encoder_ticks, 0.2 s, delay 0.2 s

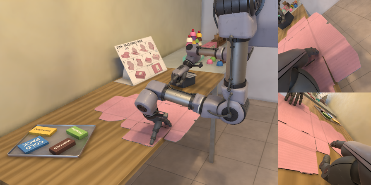R joints 11 30 78 74 -75 -75, 483 -360 815, 8 15 -98, 44 88 17, 0, tips 33 78 96, 30 141 100, 5 40 63, -11 37 59, -27 36 54. L joints -7 -5 106 26 -96 -84, 341 160 780, 1 10 -100, -7 99 10, 96, tips 12 24 118, 30 -140 101, 5 -154 101, -20 -141 101, -44 -120 88. Torso joints 518. Base. Camera -138 1013 1387, 52 -77 -37, -84 -53 -6
2176,2387,2933,2892,1192,1192,0,33,78,96,30,141,100,5,40,63,-11,37,59,-27,36,54,1971,1986,3255,2343,958,1098,96,12,24,118,30,-140,101,5,-154,101,-20,-141,101,-44,-120,88,518,0,0,2048

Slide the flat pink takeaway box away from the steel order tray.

2176,2387,2933,2892,1192,1192,0,33,78,96,30,141,100,5,40,63,-11,37,59,-27,36,54,1945,2012,3260,2365,963,1088,96,16,28,116,30,-138,102,5,-142,113,-20,-141,102,-44,-121,87,517,0,0,2048
